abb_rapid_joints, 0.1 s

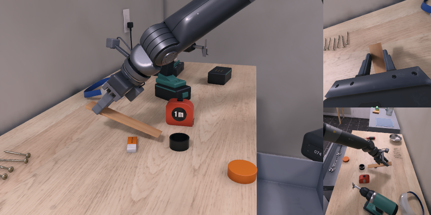R joints 5 33 -13 91 -42 23 -113, 760 -256 985, 50 -50 -71, -71 -70 -1, 35. Camera 928 396 1244, -43 -82 -38, -89 46 -1
MoveAbsJ [4.5,33.4,-12.7,90.7,-42.2,22.9,-112.7], vmax, fine, tool0;
g_MoveTo 34.7;

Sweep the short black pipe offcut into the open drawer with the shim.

MoveAbsJ [2.5,33.3,-14.7,92.9,-43.7,21.4,-110.0], vmax, fine, tool0;
g_MoveTo 24.8;
